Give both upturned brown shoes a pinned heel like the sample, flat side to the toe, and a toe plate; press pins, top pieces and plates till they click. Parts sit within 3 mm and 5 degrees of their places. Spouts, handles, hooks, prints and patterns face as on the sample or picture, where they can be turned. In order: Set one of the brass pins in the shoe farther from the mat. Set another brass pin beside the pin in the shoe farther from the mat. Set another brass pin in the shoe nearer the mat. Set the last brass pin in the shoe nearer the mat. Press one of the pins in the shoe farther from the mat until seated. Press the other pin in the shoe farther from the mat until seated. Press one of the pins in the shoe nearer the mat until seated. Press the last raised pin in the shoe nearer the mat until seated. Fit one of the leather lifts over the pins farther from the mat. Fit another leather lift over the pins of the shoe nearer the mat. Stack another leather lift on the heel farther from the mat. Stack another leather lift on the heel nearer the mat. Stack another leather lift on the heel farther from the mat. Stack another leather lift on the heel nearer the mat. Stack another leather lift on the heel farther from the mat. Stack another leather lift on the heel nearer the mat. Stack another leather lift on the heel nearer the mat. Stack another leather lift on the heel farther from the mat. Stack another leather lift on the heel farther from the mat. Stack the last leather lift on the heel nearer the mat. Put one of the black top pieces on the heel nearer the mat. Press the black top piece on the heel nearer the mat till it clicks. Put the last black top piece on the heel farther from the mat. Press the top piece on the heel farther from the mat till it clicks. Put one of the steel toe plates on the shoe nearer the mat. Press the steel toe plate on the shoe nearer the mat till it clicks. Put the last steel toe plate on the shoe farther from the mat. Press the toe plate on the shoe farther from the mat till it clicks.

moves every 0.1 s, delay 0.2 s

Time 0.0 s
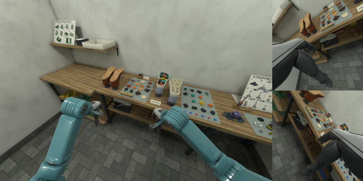C539 R534620323500600500491500600096t515488623i521606624m504606625e588607262 L449614332500600500508500400096t515512623i521394624m504394625e429609254 E495538

hold
R500495500
R500487500
R500483500
R500483500
R500488500
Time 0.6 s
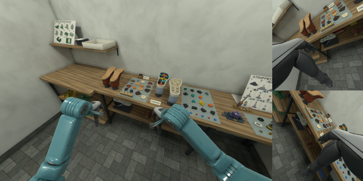C539 R534617323500600500492500600096t515488623i521606624m504606625e588607263 L449614332500600500508500400096t515512623i521394624m504394625e429609254 E495538

hold
hold
hold
B502500501
B507501503
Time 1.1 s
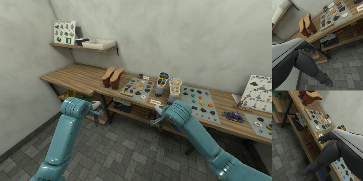C539 R534613323500600500491500600096t515488623i521606624m504606625e587606266 L449614332500600500508500400096t515512623i521394624m504394625e429609254 E495538

B514502505
B522502508
B529503511
B535504513
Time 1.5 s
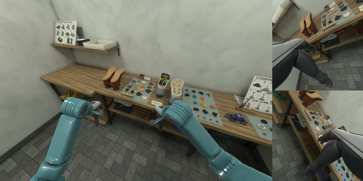C538 R534613323500600500491500600096t515488623i521606624m504606625e587606265 L449614332500600500508500400096t515512623i521394624m504394625e429609253 E495538

B540505515
B546506517
B551507519
B556507521
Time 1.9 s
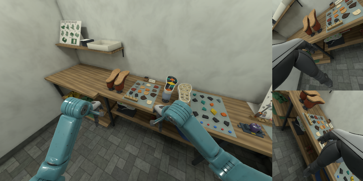C539 R534613323500600500491500600096t515488623i521606624m504606625e587606263 L449614332500600500508500400096t515512623i521394624m504394625e429609252 E495538

B559508522
B562508523
B565508525
B568509526
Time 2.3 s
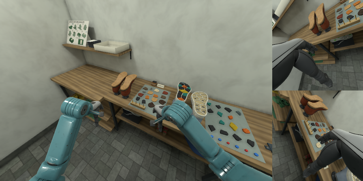C539 R534613323500600500492500600096t515488623i521606624m504606625e587606266 L449614332500600500508500400096t515512623i521394624m504394625e429609254 E495538

B569509526
B569509525
B569509525
B568509526
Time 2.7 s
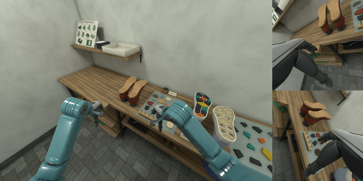C539 R534613323500600500492500600096t515488623i521606624m504606625e588606261 L449614332500600500508500400096t515512623i521394624m504394625e430609250 E495538

B566509525
B563509524
B560508523
B557507522
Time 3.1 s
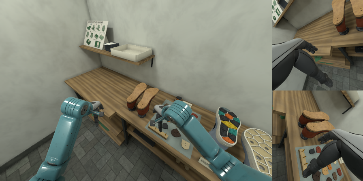C539 R534613323500600500492500600096t515488623i521606624m504606625e588606262 L449614332500600500508500400096t515512623i521394624m504394625e430609251 E495538

B553507520
B548506518
B543505516
B537504513
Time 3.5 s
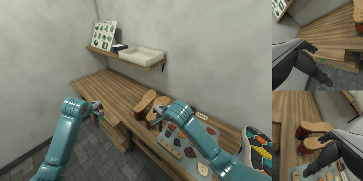C539 R534613323500600500492500600096t515488623i521606624m504606625e587606266 L449614332500600500508500400096t515512623i521394624m504394625e429609253 E495538

B530504511
B524503509
B517502507
B510501504
